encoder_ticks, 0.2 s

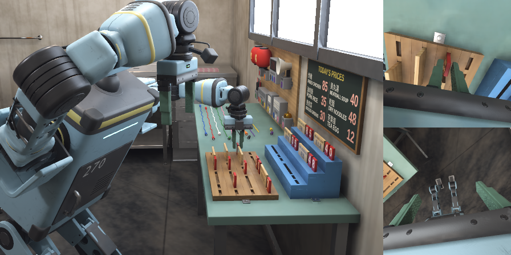R joints 160 30 -86 98 -53 106 -105, 415 -120 333, 0 0 -100, 0 -100 0, 110. L joints 122 103 -91 110 89 -89 -57, 341 574 37, 0 0 -100, 90 43 0, 17. Torso joints 336. Base. Camera 795 -901 541, -39 88 -27, 91 41 -1
3863,2390,1068,3162,1442,3259,848,110,3436,3217,1013,3301,3065,1035,1397,17,336,0,0,2048

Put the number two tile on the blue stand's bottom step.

3864,2390,1068,3162,1442,3259,848,110,3437,3217,1013,3302,3066,1034,1397,0,336,0,0,2048
